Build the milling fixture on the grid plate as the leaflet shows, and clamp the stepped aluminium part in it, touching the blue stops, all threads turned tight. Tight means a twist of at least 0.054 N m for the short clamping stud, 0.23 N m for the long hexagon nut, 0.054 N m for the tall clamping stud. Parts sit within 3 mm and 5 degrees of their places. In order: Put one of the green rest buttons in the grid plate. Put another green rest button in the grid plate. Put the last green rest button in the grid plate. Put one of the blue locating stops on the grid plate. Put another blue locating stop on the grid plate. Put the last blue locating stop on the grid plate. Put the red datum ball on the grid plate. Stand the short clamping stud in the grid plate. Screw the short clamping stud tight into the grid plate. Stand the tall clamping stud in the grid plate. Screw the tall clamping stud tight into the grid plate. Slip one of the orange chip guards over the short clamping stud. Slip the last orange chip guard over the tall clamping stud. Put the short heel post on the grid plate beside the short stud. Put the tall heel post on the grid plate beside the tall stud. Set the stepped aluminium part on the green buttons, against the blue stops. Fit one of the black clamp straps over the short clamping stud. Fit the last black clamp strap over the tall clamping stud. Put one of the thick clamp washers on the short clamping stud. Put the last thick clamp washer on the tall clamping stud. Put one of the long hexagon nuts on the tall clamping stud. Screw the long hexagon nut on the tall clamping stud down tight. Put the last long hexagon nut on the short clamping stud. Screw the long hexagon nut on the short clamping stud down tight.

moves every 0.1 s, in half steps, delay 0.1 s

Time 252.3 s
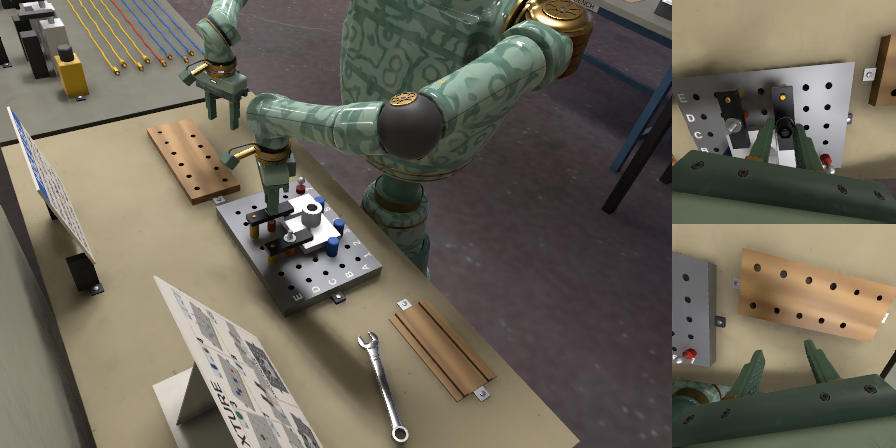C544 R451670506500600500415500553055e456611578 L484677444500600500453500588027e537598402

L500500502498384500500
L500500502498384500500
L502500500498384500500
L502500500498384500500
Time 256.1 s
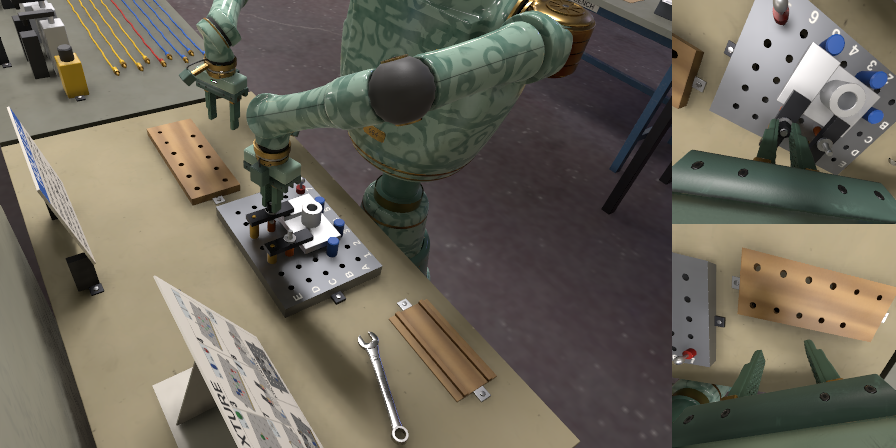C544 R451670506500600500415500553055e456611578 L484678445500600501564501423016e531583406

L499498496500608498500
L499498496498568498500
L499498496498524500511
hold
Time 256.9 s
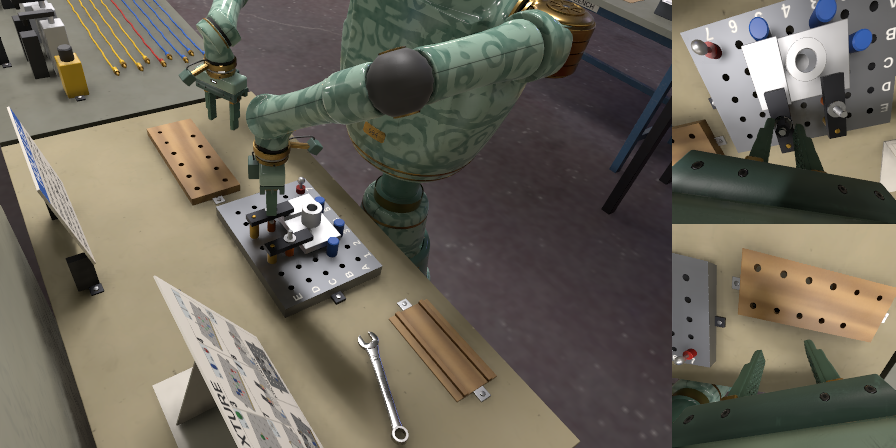C544 R451670506500600500415500553055e456611578 L484678444500600500529500404027e531582407

L502500500498384500500
L500500500500384500500
L500500500500384500500
L500500500498384500500e510520490
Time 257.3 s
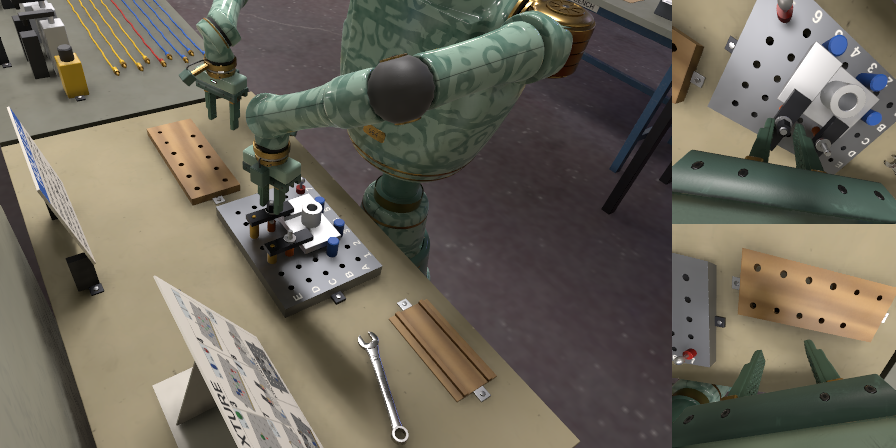C544 R451670506500600500415500553055e456611578 L484678444500600500592500462027e532585406

L502500502498384500500
L502500502500384502500
L502500502500384502500
L500498500498384500500
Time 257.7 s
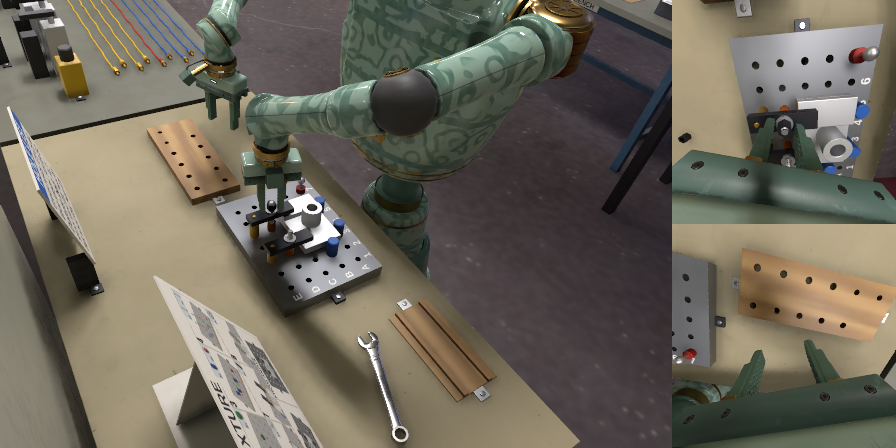C544 R451670506500600500415500553055e456611578 L484678444500600500588500547027e534589403

L500498500498384500500
L500500500498384500500
L500500500498384500500
L502500500498384500500
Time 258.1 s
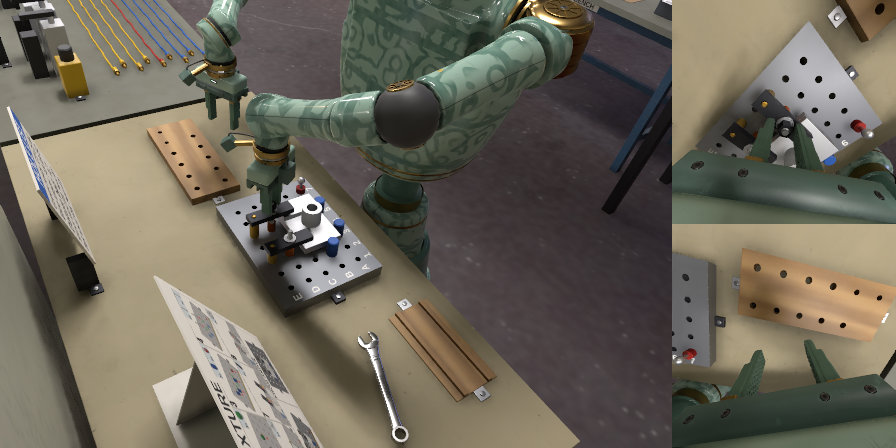C544 R451670506500600500415500553055e456611578 L484677444500600500509500600027e535593403

L502500502498384502500
L500500502498384502500
L500500502500384500500
L500500500500384500500
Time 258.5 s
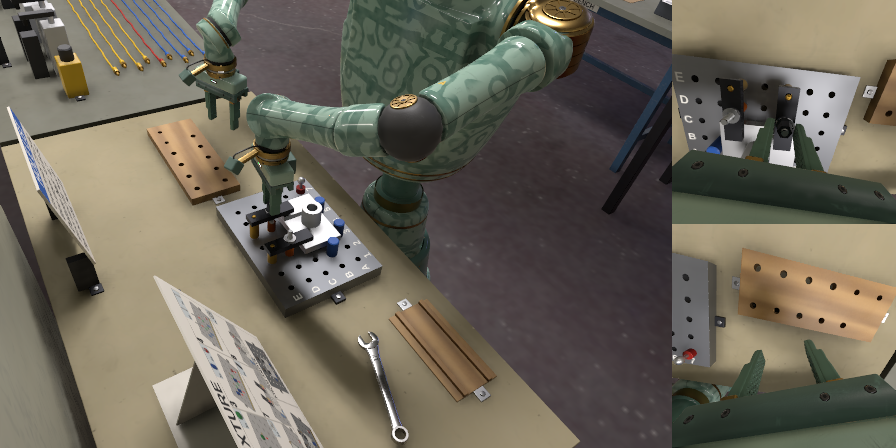C544 R451670506500600500415500553055e456611578 L484678444500600500436500577027e537599402

L502500500498384500500
L502500500498384500500
L500500502498384500500
L500500502498384500500
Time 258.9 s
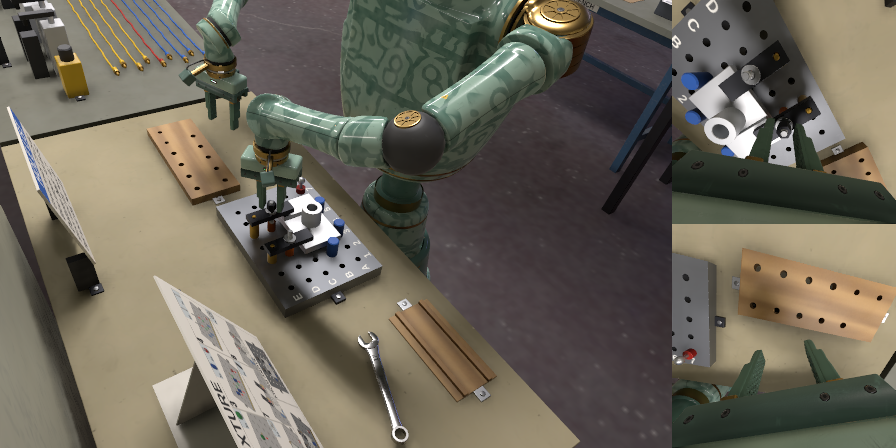C544 R451670506500600500415500553055e456611578 L484678444500600500400500500027e540605402

L500500500500392500500
L500498500500432500500
L502498500500476500481
L502500502
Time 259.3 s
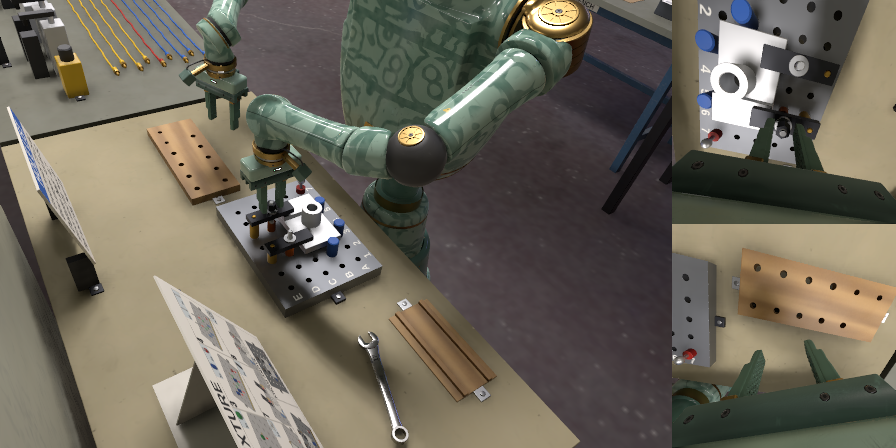C544 R451670505500600500415500553055e456611578 L484677444500600500420500440024e541609402

L500500500498498500500
hold
hold
L500500500502550500500
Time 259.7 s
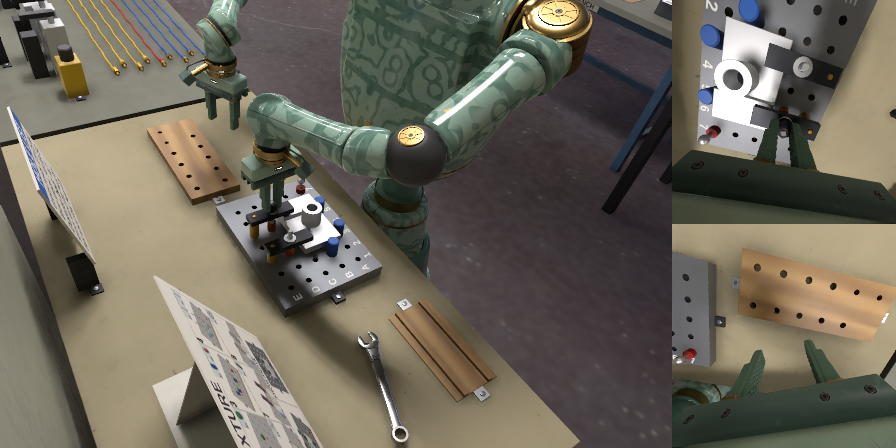C544 R451670506500600500415500553055e456611578 L484677444500600500421500439016e541609402

L500500500502600500500
L500500500500616500500
L500500500500616500500
L500500500502616500500
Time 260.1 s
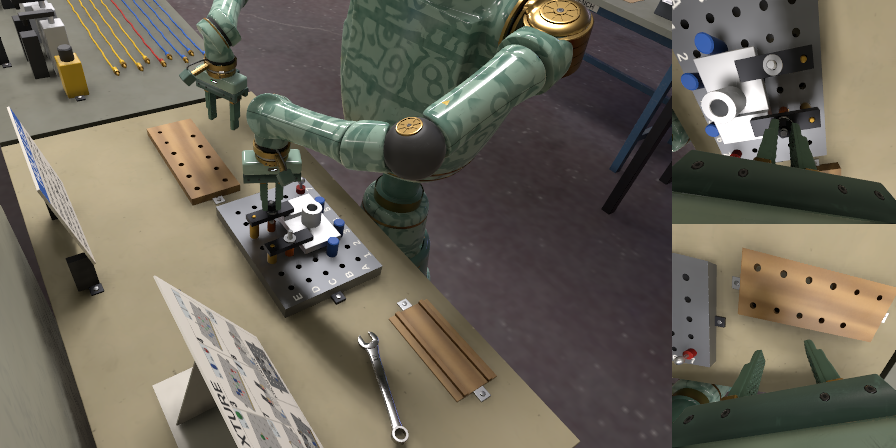C544 R451670506500600500415500553055e456611578 L484677444500600500400500505016e539602402

L502500500502616500500
L502500500500616500500
L502500500500616498500
L502500498500616498500
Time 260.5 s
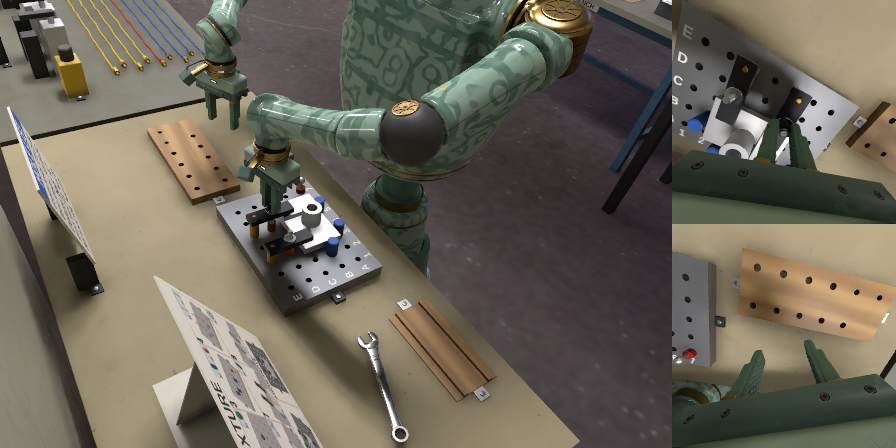C544 R451670506500600500415500553055e456611578 L484678444500600500441500580016e536596402

L502500498500616500500
L502500498500616500500
L502500498500616498500
L502500498500616498500
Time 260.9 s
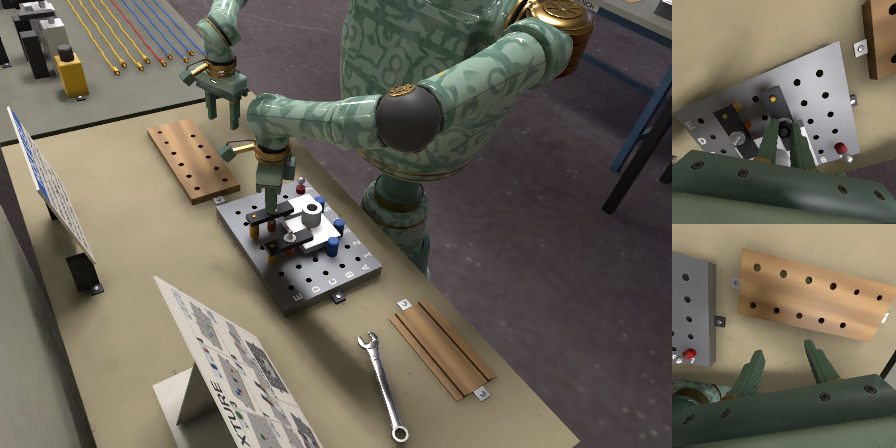C544 R451670506500600500415500553055e456611578 L484678445499600500525500597016e534591403

L502500498500616498500
L502500498500616498500e495488505
L501500496500616500500
L501500496500616500500
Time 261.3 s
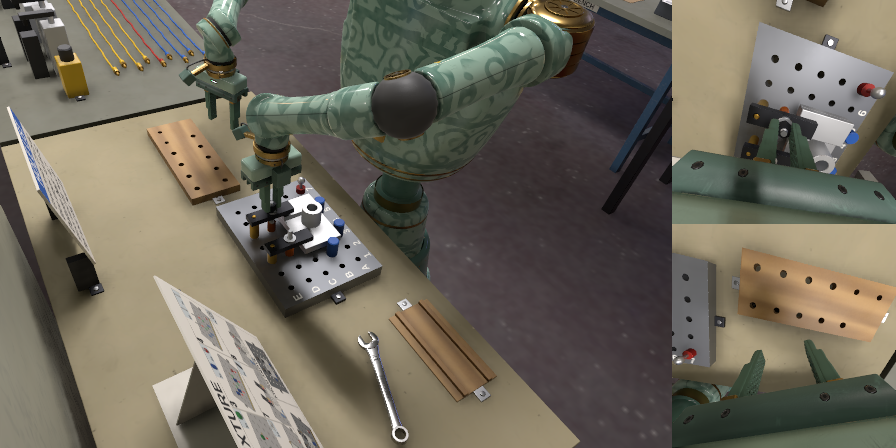C544 R451670506500600500415500553055e456611578 L484678445500600500591500542016e533588404

L501500496500616498500
L501500496500616498500
L501500496500616498500
L501500496500616498500
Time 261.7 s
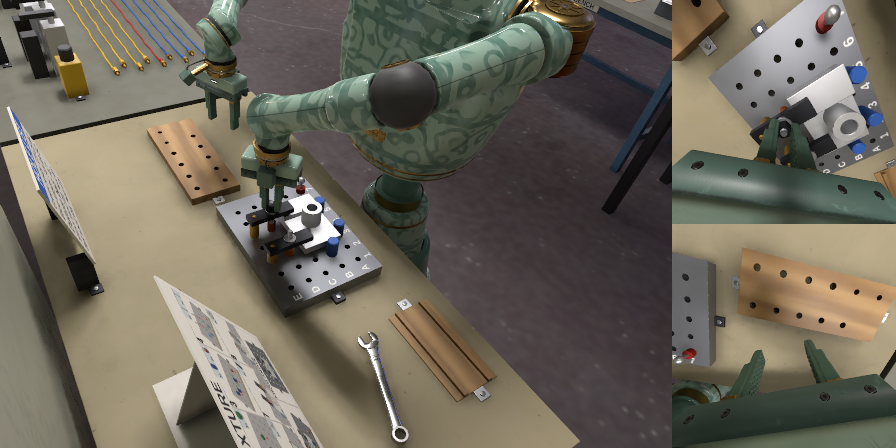C544 R451670506500600500415500553055e456611578 L484678445500600500590501457016e532584406

L499500496500616498500
L499500496500616498500
L499500496500608500500
L499500496500568500500
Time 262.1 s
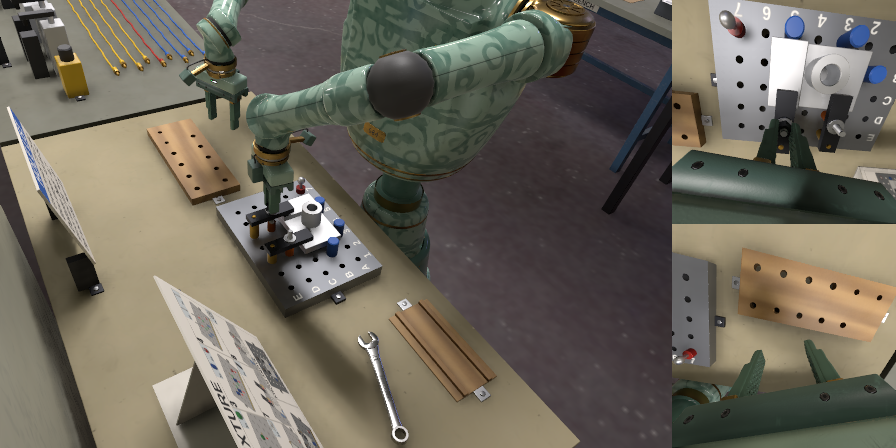C544 R451670506500600500415500553055e456611578 L484678445500600501515501401016e531582407

L499500496498524500511
L499500496498504500500
L499500496500494498500
L500498500500452500500
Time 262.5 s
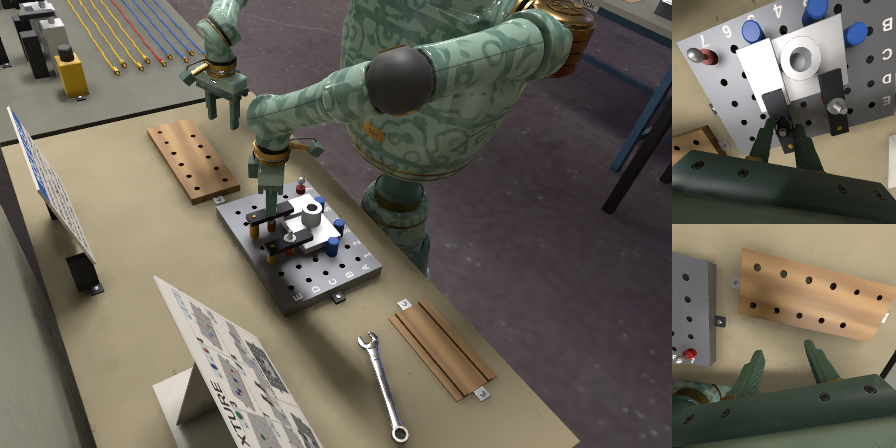C544 R451670505500600500415500553055e456611578 L484678444500600500504500400027e530582407

L500498502498408500500
L502500502498388500500
L502500502500384500500
L500500500500384502500
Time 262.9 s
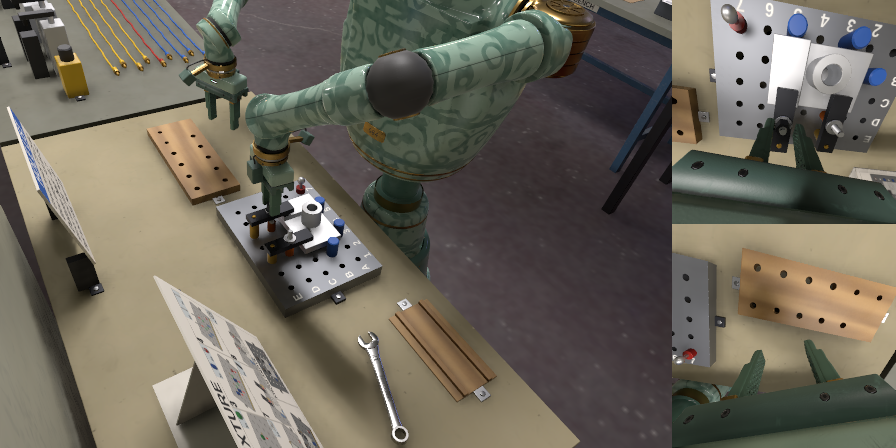C544 R451670506500600500415500553055e456611578 L484678444500600500566499425027e531584406

L500500500498384502500
L500498500498384500500
L500498502500384500500
L502500502500384502500e512522487
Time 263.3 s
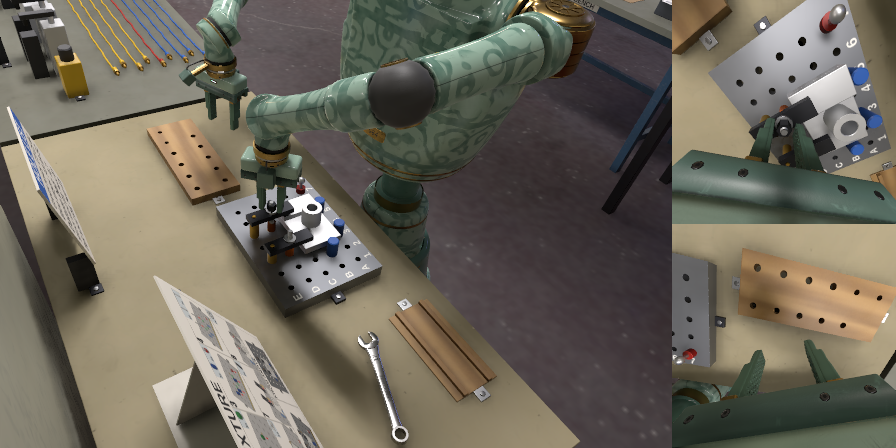C544 R451670506500600500415500553055e456611578 L484678444500600500600500504027e532586405

L502500500498384502500
L502500500498382500500
L500500500500384500500
L500500500500384500500
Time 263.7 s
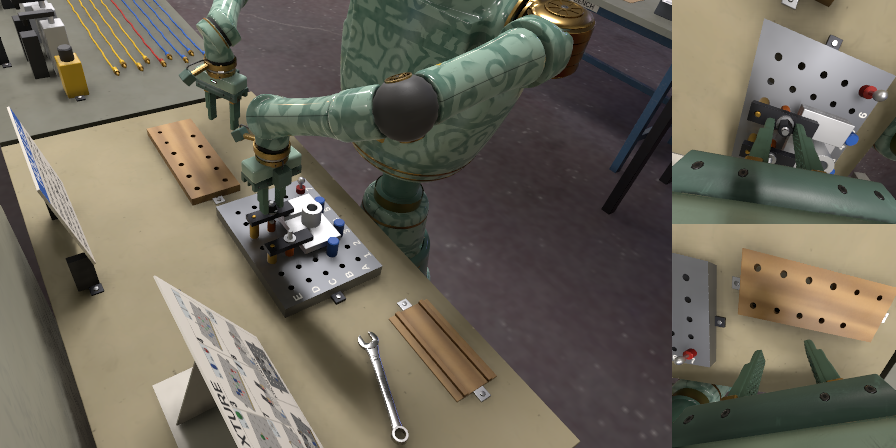C544 R451670505500600500415500553055e456611578 L484678444500600500560500580027e534591403

L500500500498384500500
L500500502498384500500
L500498502498384502500
L502500500498384500500
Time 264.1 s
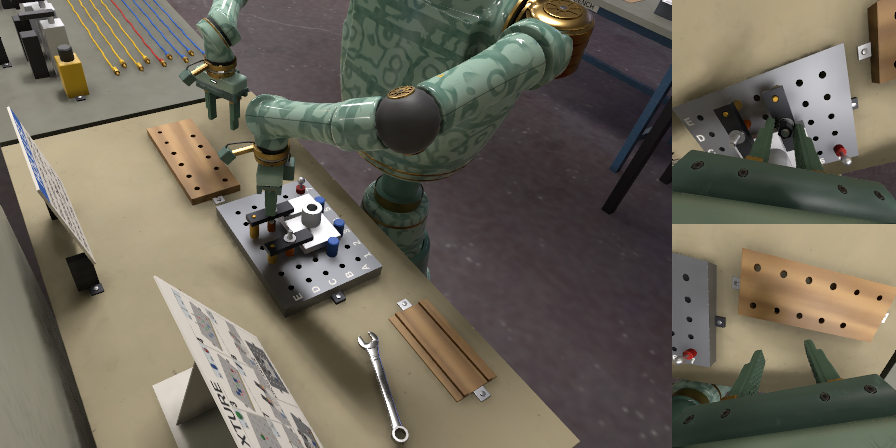C544 R451670506500600500415500553055e456611578 L484678444500600500477500597027e536596402

L502500500500384500500
L500500500498384500500
L500500502498384500500
L500500502498384500500
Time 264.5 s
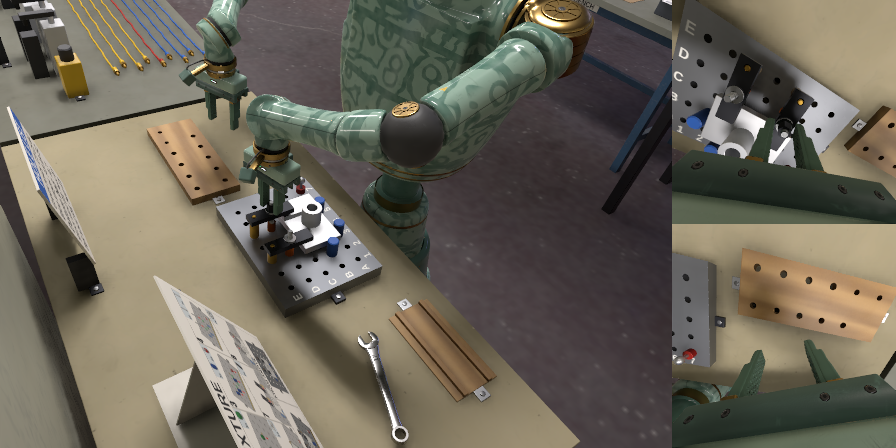C544 R451670505500600500415500553055e456611578 L484678444500600500410500544027e538601402

L502500502500384500500
L502500500500384500500
L500500500498392500500
L500500500498434500500
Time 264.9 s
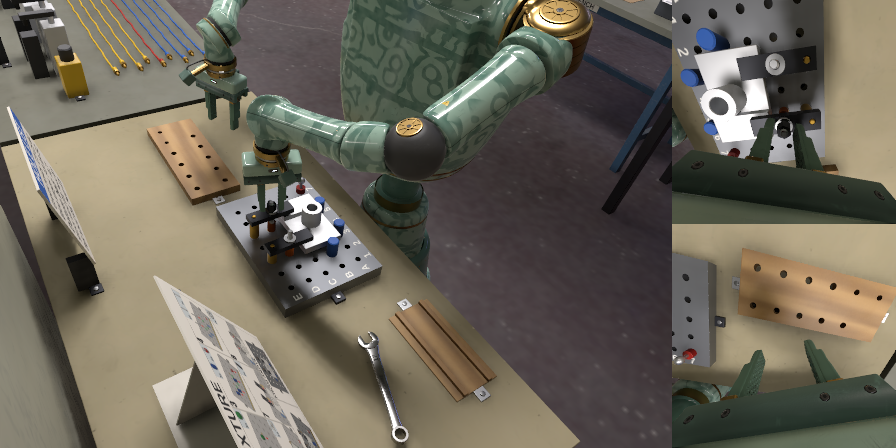C544 R451670505500600500415500553055e456611578 L484678444500600500409500458027e541607402

L500498502500478500480
L500498502500494500500
hold
L500500500
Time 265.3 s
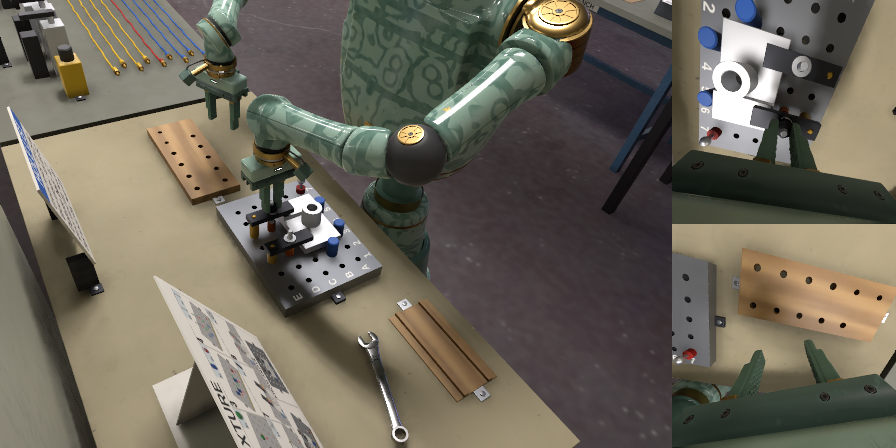C544 R451670506500600500415500553055e456611578 L484678444500600500420500440016e541608402

hold
hold
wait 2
L500500500500546500500
L500500500500594500500
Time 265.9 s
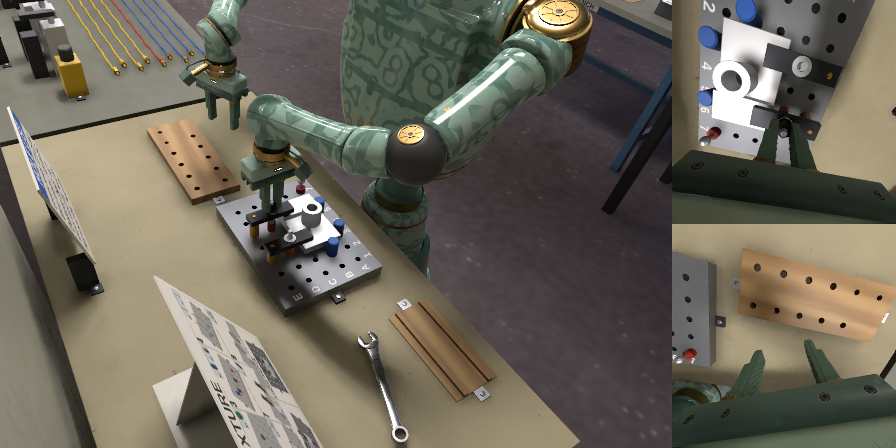C544 R451670506500600500415500553055e456611578 L484678444500600500412500453016e541607402

L500500500500610500500
L500500500502612500500
L500500500502612500500
L502500500502612500500
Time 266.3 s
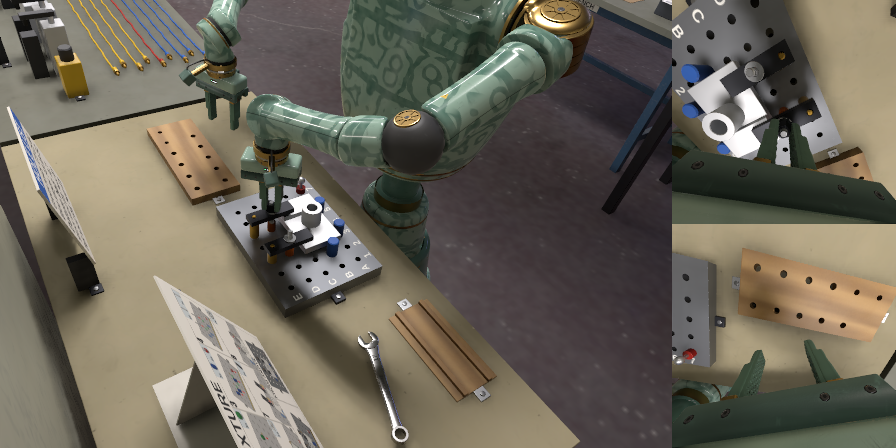C544 R451670506500600500415500553055e456611578 L484678444500600500406500535016e538601402

L502500500500612500500
L502500500500612500500
L502500498502610498500
L502500498502610498500
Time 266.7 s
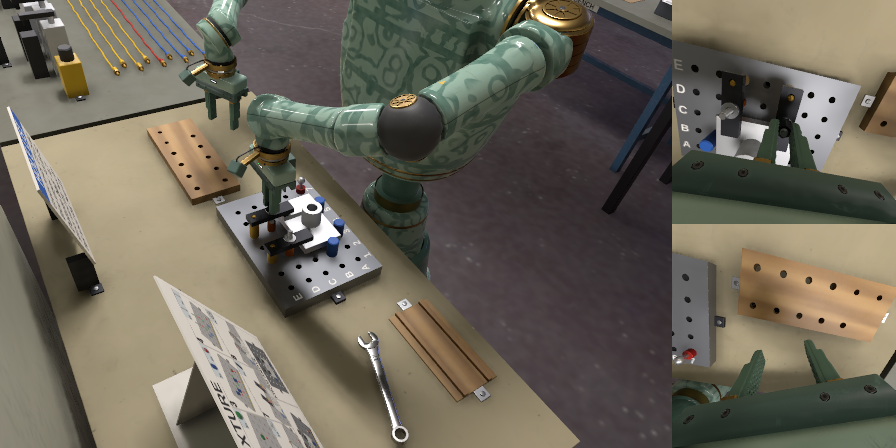C544 R451670506500600500415500553055e456611578 L484678444500600500464500593016e536595402

L502500498500612500500
L502500498500612500500
L502500498500612498500
L502500498500612498500
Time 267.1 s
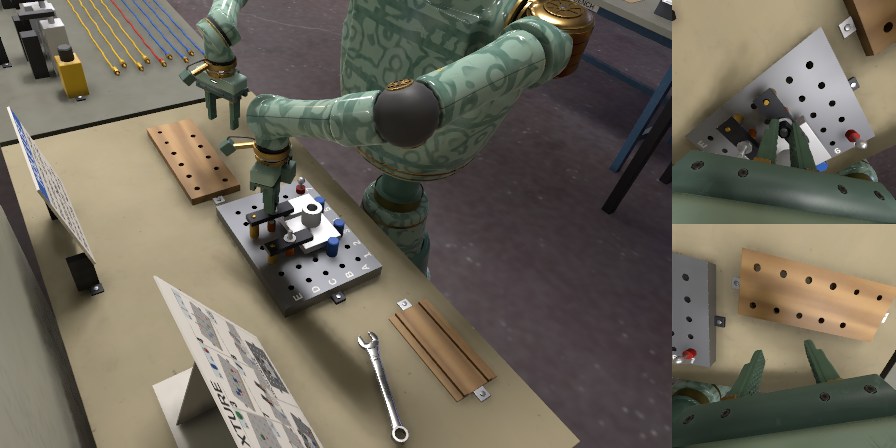C544 R451670506500600500415500553055e456611578 L484678445500600500547500588016e534590404

L502500498500612500500
L502500498500612498500
L501500496500612498500
L501500496502612498500
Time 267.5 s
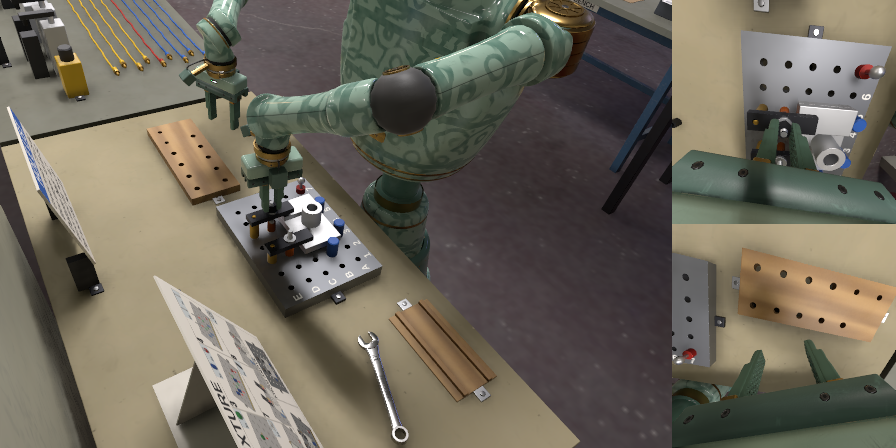C544 R451670506500600500415500553055e456611578 L484678445499600500599501513016e532586405

L501500496500612498500
L501500496500612498500
L499500496500612498500
L499500496500612498500
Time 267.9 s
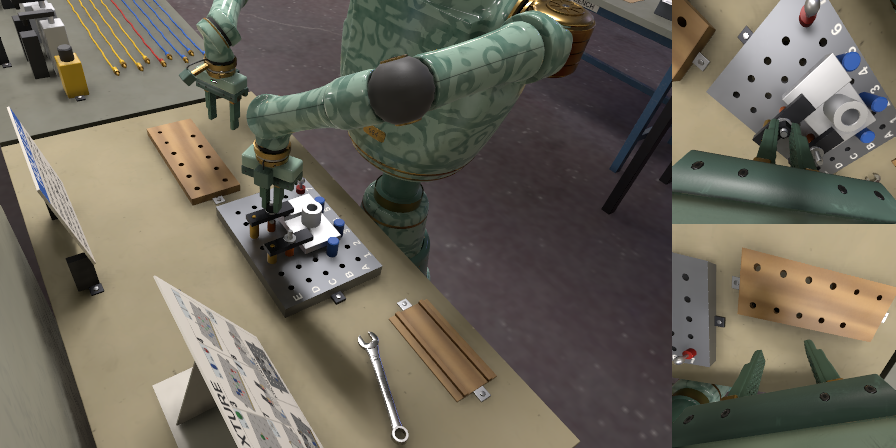C544 R451670506500600500415500553055e456611578 L484678445500600500582500443016e531584406

L499500496500614500500
L499500496500606500500
L499500496500568500500
hold
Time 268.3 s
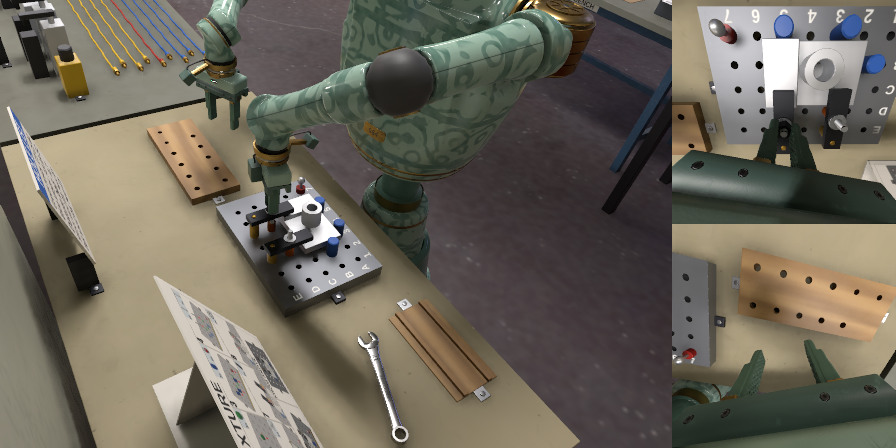C544 R451670506500600500415500553055e456611578 L484678445500600501526501403016e530582407

hold
hold
hold
L500500500500500500500
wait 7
L500500500500500500511
L500500498500502500500
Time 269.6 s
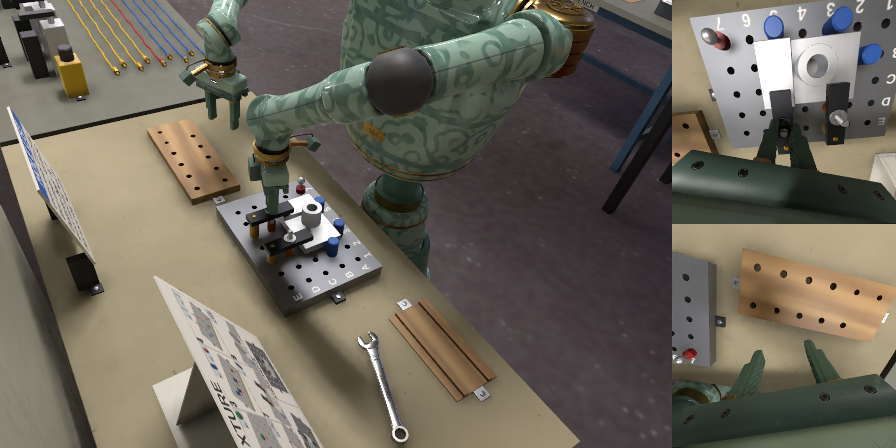C544 R451670506500600500415500553055e456611578 L484678445500600501525501403016e530582407

L499500496498504500500
hold
hold
hold
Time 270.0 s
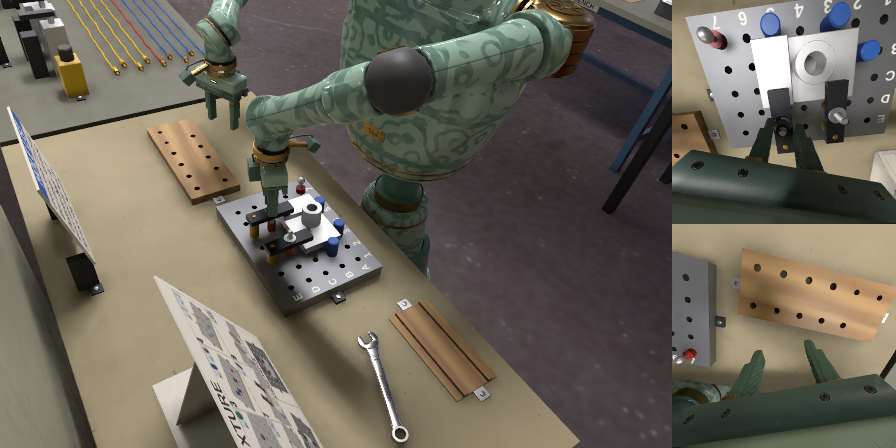C544 R451670506500600500415500553055e456611578 L484678444500600500523500403027e530582408

L502484500
L502466500
L504448497500496500500
L509434492500492500500
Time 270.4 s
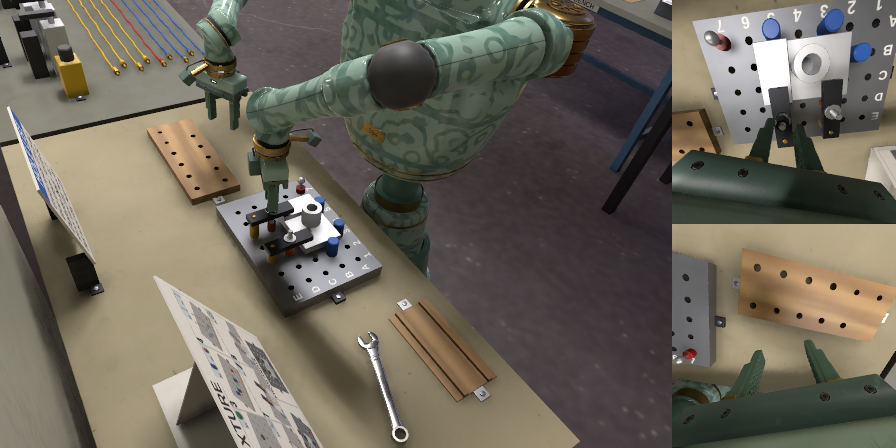C544 R451670506500600500415500553055e456611578 L484672444499600500524500403027e531577406

L522418475500480498500
L536412456500470498500
L549416441502462500500
L559428431502456500500
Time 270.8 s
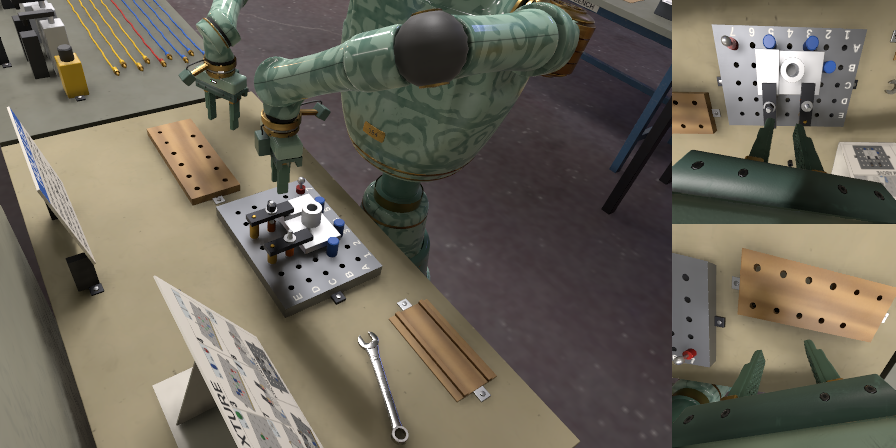C544 R451670506500600500415500553055e456611578 L491653435499600500543500410027e541562396

L566440423500452498500
L570450421500452498500
L571458418500456498500
L573466416500460498500
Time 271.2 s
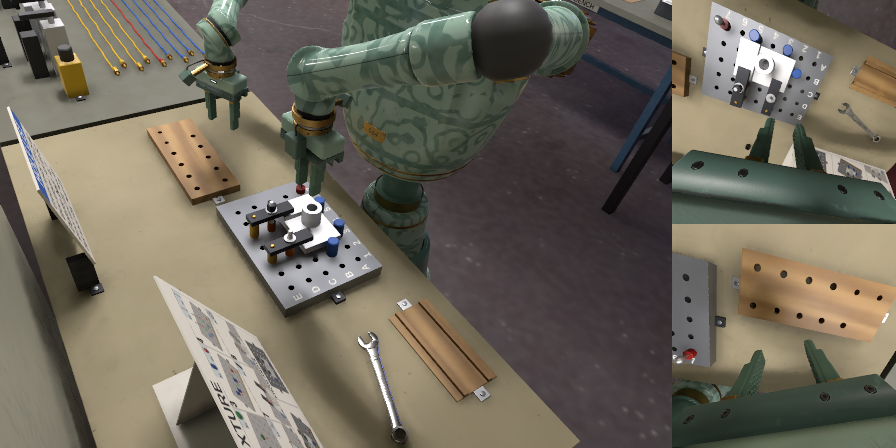C544 R451670506500600500415500553055e456611578 L505642418499600500571501430027e560553384

L573478416500466498500
L570492421500476498500
L550506443500486498500
L528516468
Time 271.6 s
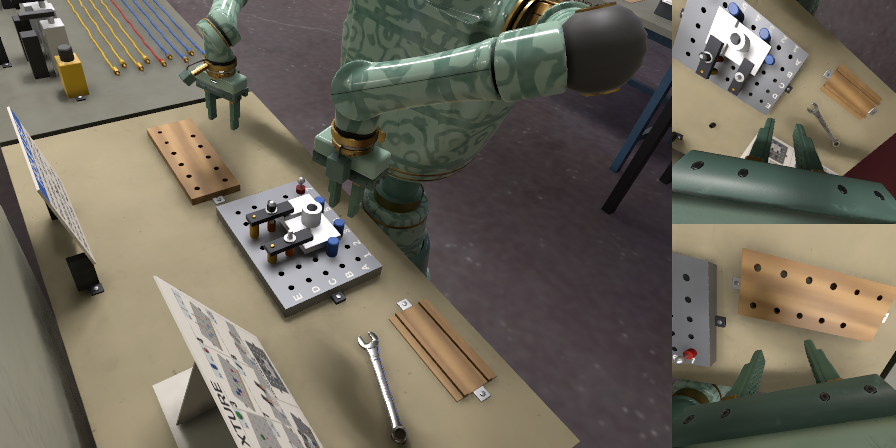C544 R451670505500600500415500553055e456611578 L519640401499600500583501445027e579552377

L514514487
hold
hold
hold
L500500498 B500500503
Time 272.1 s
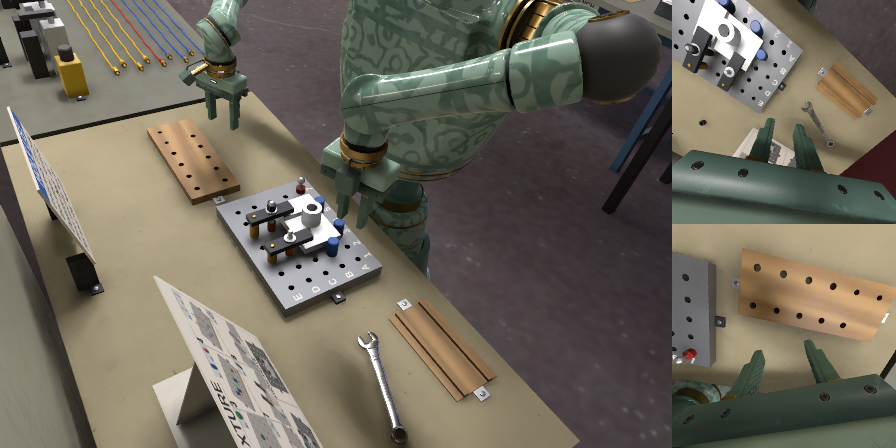C544 R451670506500600500415500553055e456611578 L520641400500600500583500445027e580553377

B500500514
B501500528
B501500541
L502500500 B501501553
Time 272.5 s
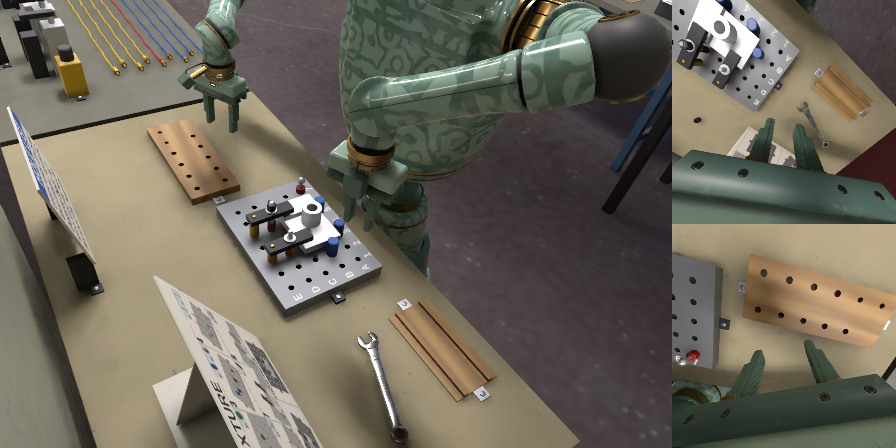C544 R450670499500600499412500548055e450611569 L526641398500600500586500450027e589553378

B502501562
B502500568
B501500572
B501501571
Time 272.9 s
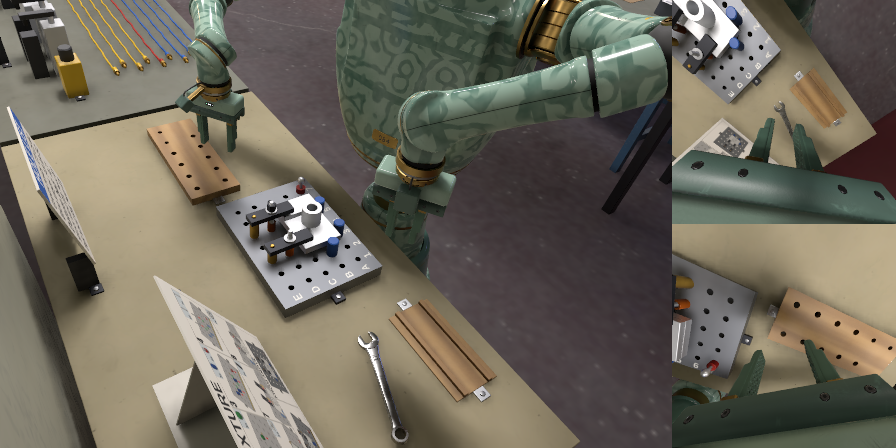C544 R452670476500600500405500530055e438611544 L546641392500600500595500467027e613553386

B502501567
B502501561
B501500551
B501500539
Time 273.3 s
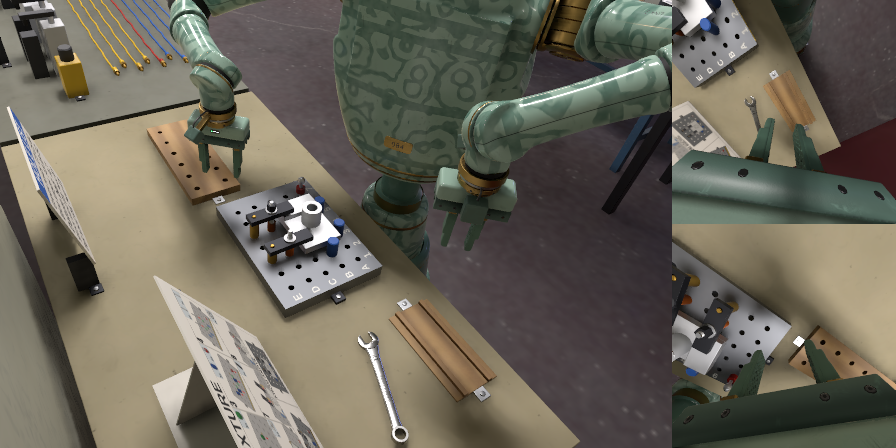C544 R458670455500600500401500511055e431611520 L567641390500600500599500487027e632553396

B501500525
B500500510
hold
hold
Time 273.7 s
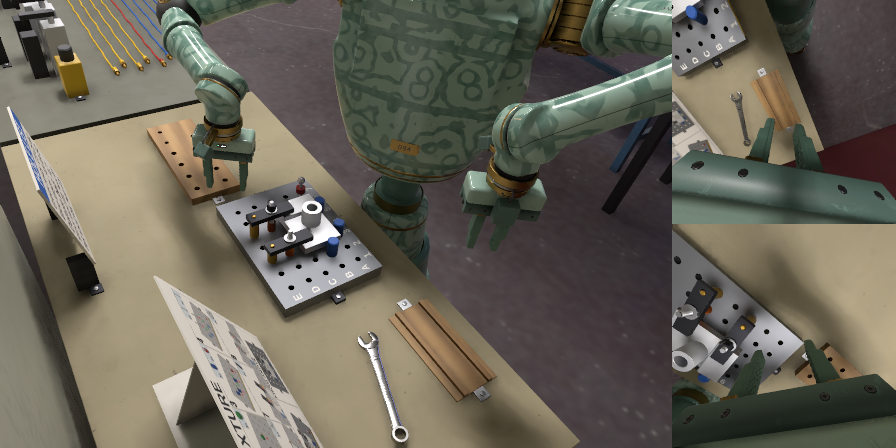C544 R461670448500600500400500505055e430611514 L573641391500600500600500493027e637553399

R494504483500504500500 B500500500
R488508460500510500477
R475512429500526500500
R466516405500546500500
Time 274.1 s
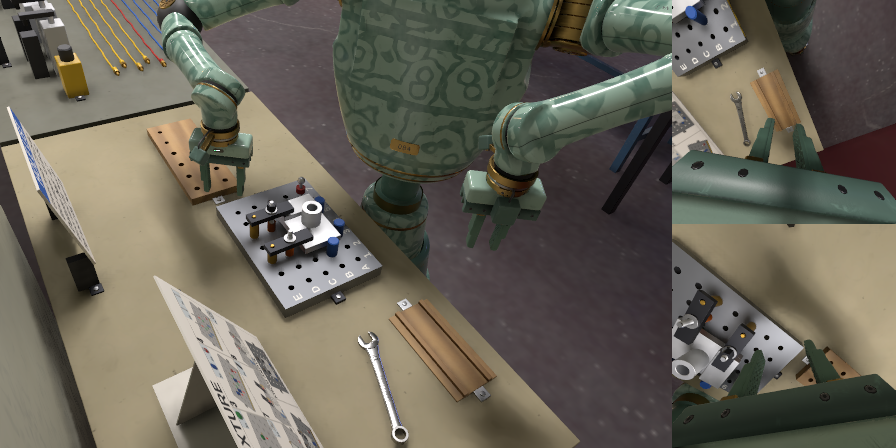C544 R459672442500600500401500511032e432616507 L573641391500600500600500493027e637553399

R462518391498560502500
R461520388498568502500
R461528390498572500500
R462540395498570500500
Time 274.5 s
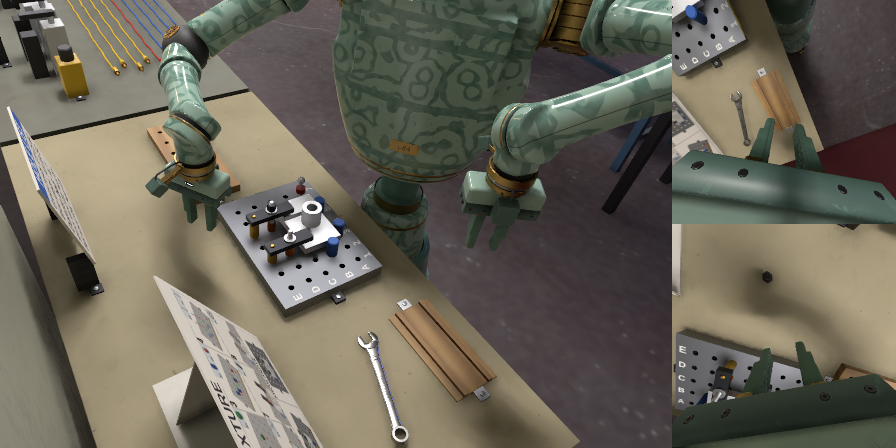C544 R450676419501600501416500554032e440623487 L573641391500600500600500493027e637553399

R468562411498560502500
R475576429496546503500
R486568460496526503500
R495548485
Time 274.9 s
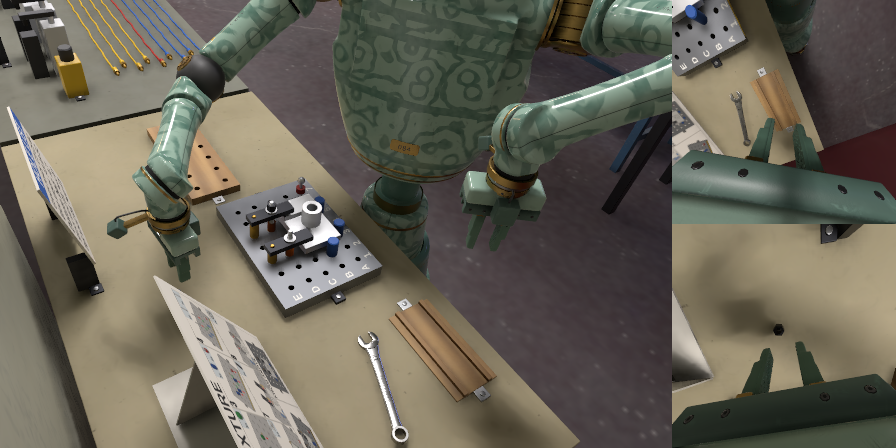C544 R444691401501600501444500583032e450627472 L573641391500600500600500493027e637553399

R498524498
R498508502
R498500500498500502500
hold
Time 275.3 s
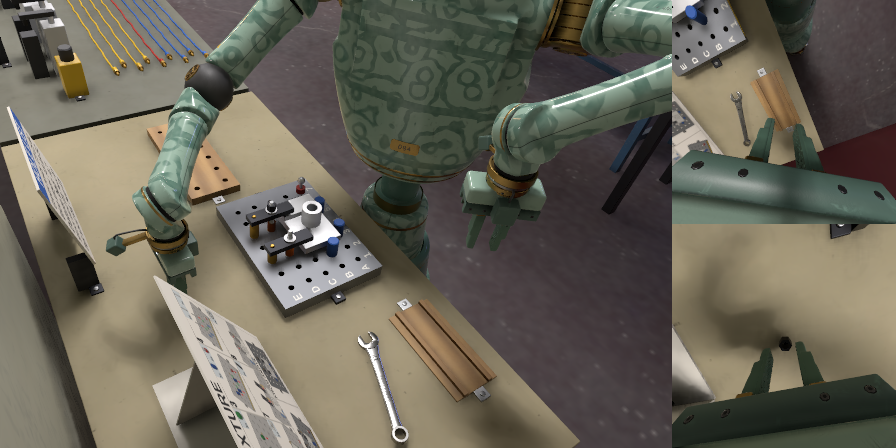C544 R444695401500600500445500584032e452628471 L573641391500600500600500493027e637553399

hold
hold
R500500502
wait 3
R498502502500490500500
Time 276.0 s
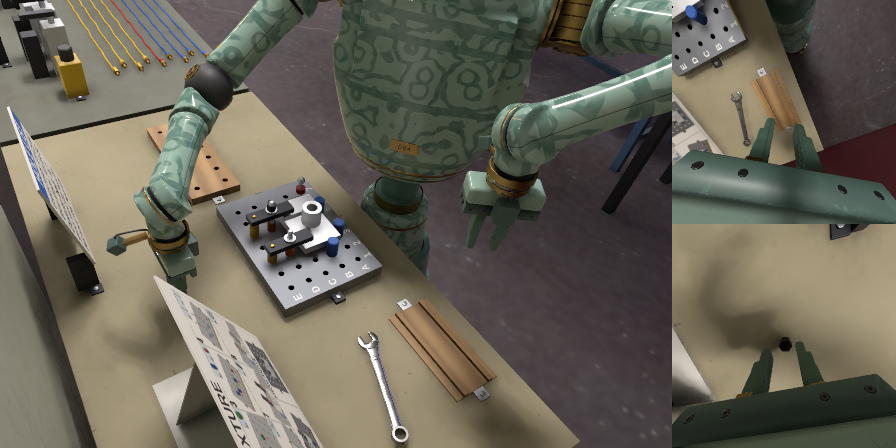C544 R444695401500600500445500584032e451628471 L573641391500600500600500493027e637553399

R498504502500478500500
R498508502500464500500
R498514502500456500500
R498522502500470500500
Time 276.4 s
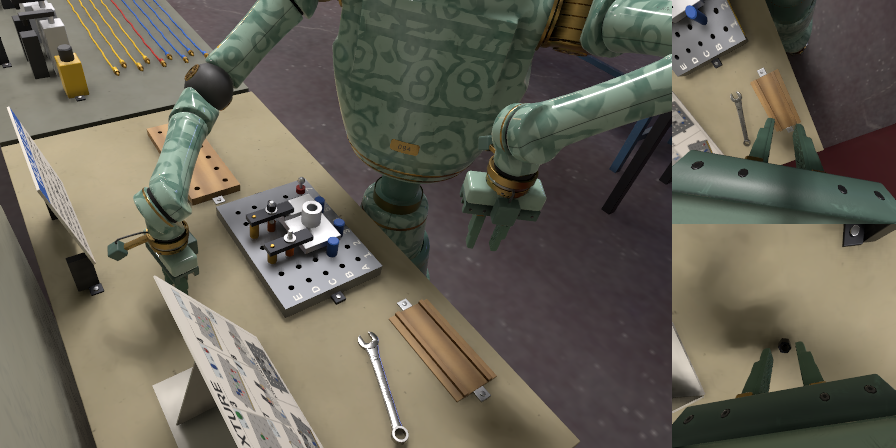C544 R443697401500600500429500571032e452628471 L573641391500600500600500493027e637553399

R498528500
R500518500
R502504500500500500475
hold
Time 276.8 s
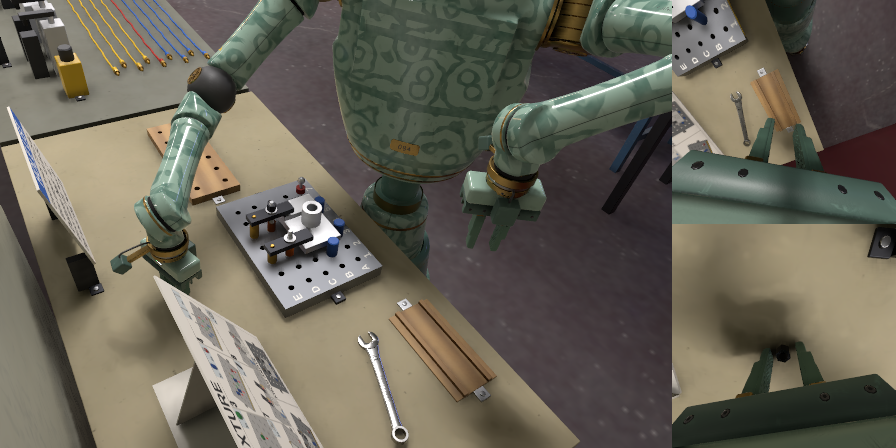C544 R443702401500600500423500564021e453629470 L573641391500600500600500493027e637553399

hold
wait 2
R500500502
hold
hold
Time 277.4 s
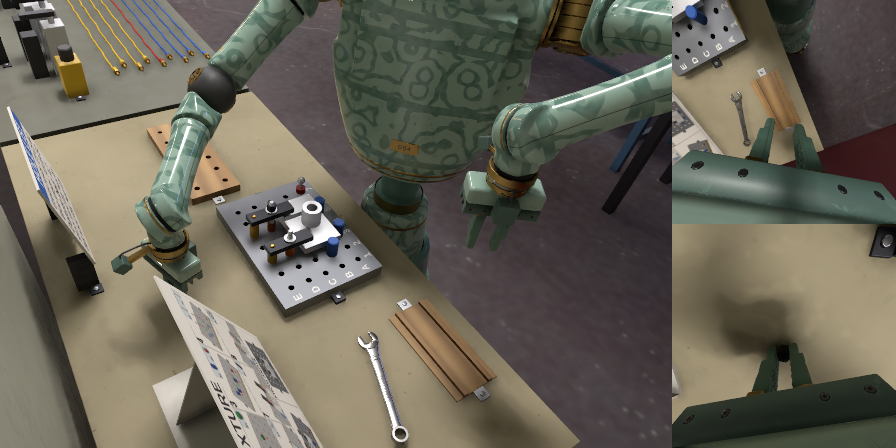C544 R443702401500600500423500564016e453629471 L573641391500600500600500493027e637553399

hold
hold
R498500502
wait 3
R502482502
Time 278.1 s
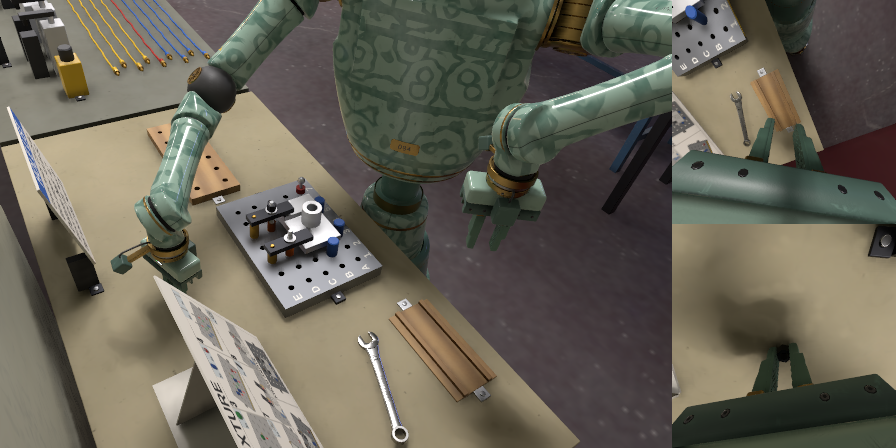C544 R443702401500600500423500564016e453629471 L573641391500600500600500493027e637553399

R507462503500494500500
R523438512500474500500
R539420523502452500500
R555424532502436500500
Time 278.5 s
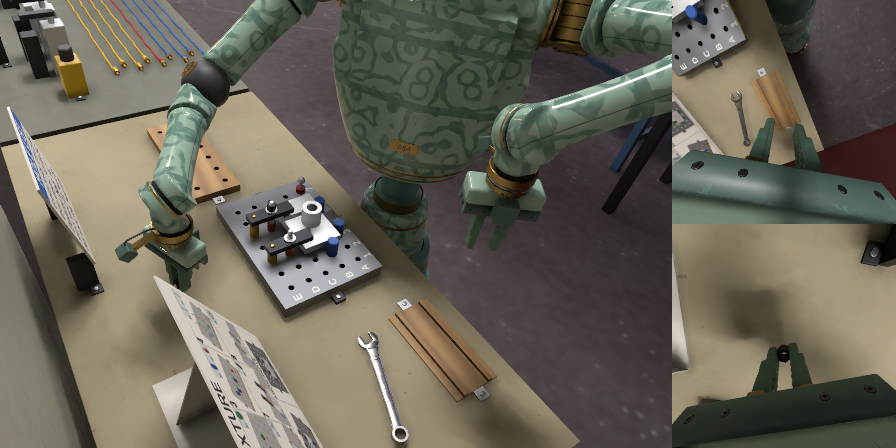C544 R448689403499600499413500548016e448627476 L573641391500600500600500493027e637553399

R564438534502430500500e480494524
R568450535504428499500e489498518
R568458535504428499500
R571466537502428500500
